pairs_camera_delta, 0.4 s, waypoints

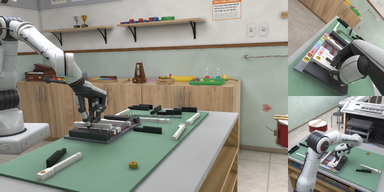R -227 111 1193, 9 98 18, 43 -20 88, 7, tips 21 53 176, 34 81 178, 9 82 178, -15 61 79, -31 59 72. Base. Camera 387, -4 -98 -17

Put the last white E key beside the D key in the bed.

position x=+0 y=+10 z=+2 rotation rx=-0.1 ry=+0.4 rz=-0.2 grip=-7 thumb thumb_x=+2 thumb_y=+19 thumb_z=-6 index index_x=-2 index_y=-10 index_z=-4 middle middle_x=-1 middle_y=-9 middle_z=-5 ring ring_x=+0 ring_y=+0 ring_z=+0 little little_x=+1 little_y=+0 little_z=+0
